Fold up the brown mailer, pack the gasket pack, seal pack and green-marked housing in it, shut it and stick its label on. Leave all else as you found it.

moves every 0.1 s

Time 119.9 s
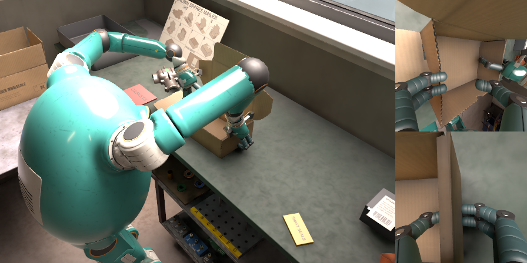C540 R542741518518595526569507427020t500469631i512506630m488506630e535626458 L504720554546577456549436441046t500532630i512469630m488469631e404669595

R501500501501500501500t500522489i500486491m500485490
Rt500517491
Rt500517491i500482492m500481491
Ri500484494
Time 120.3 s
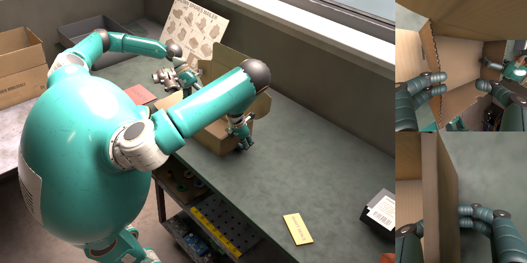C540 R543741518518595526568507427005t500479628i512501627m488501628e535626457 L504720554546577456549436440046t500532630i512469631m488469630e404669595

Rt500515492i500484493
Rt500516490i500484490m500484489
R498502504500500500500t500517489m500484488
R498508504495502496500e498509510
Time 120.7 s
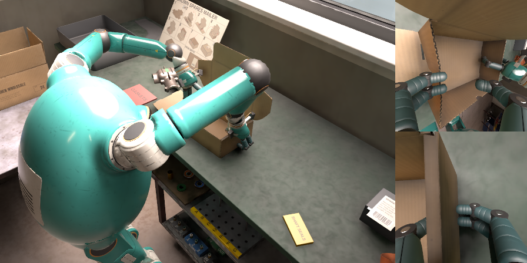C540 R543741518519595526568506427004t500478629i512500630m488500630e535627457 L504720554546577456549436440046t500532630i512469631m488469630e404669595

R498513504492503493500e497515516 Li500482505
R498516504494502495500t500517489i500486490m500485490e499518513 Lm500491504
R497518504497501499500e502518507
R498518503500500503500e507517499 Li500484504
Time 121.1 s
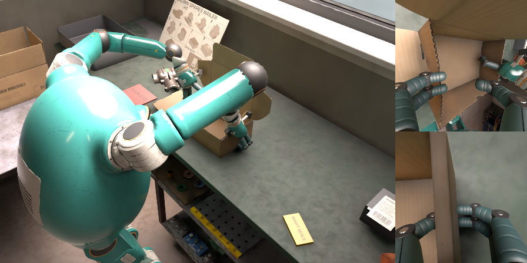C540 R543742518528594518566495425004t500479627i512500628m488500629e535630460 L504720554546577456549436440046t500532630i512468632m488470631e404669594

R498517503502498505500e511517492
R498517503504497506500e512518488 Lm500489503
R498516503505498505500e511517487 Li500484503m500488503
R498515502502499503500 Lm500487503
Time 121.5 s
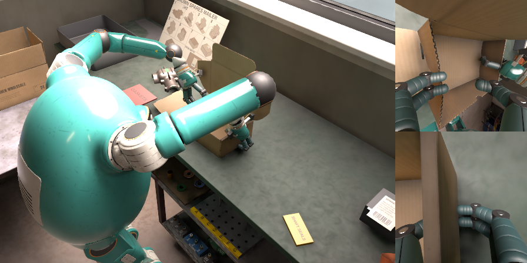C540 R543743518520594526568506427004t500479626i512501628m488501629e539633453 L504720554546577456549436440045t500532630i512469631m488471631e404669595

R497514503500499502500 Li500485503
R497514503 Lm500486503
hold
R497513503t500512497i500489495m500489494 Lm500485503
R496511504498500500500t500503499i500496499m500496499
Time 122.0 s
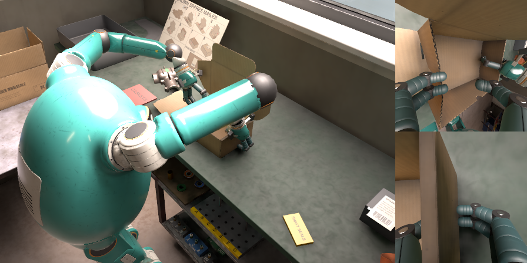C540 R543743518520594526568506427004t500479626i512501628m488501629e540634452 L504720554546577455549436440045t500532630i512469631m488471630e404670595

R496508504497500499500t500499500i500501500m500501500 Lm500485503
R496504504496501498500t500498500i500502500m500502500 Li500485503m500485504
R497495504496502497500t500496500i500503500m500503500 Lm500485504
R497485503497501498500t500496500i500505500m500505500 Lm500485504
